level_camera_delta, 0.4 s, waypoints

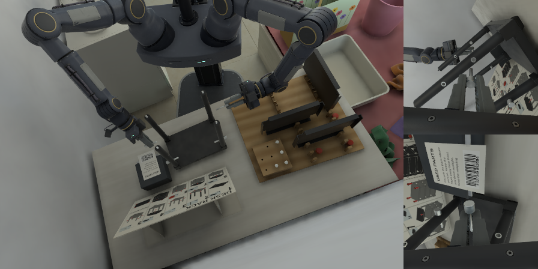R -377 958 332, 40 84 -36, -33 50 80, 5. L -52 970 490, -93 2 -37, 28 70 -65, 12. Base. Camera 1092, -16 93 35, 99 17 0

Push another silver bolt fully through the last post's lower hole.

R493516530500500500496 L492510502500500500488 B500500500
